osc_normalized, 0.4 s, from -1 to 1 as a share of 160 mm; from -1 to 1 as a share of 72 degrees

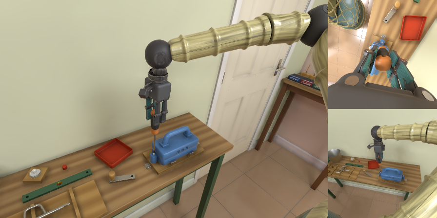R 658 -155 1109, 0 -1 -100, 100 2 0, 33. Base. Camera 191 196 1514, 65 -54 -53, -60 -80 7

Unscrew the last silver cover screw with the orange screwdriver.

[0.006, 0.003, 0.001, -0.001, -0.005, -0.626, 1.00, 0.000, 0.000, 0.000]
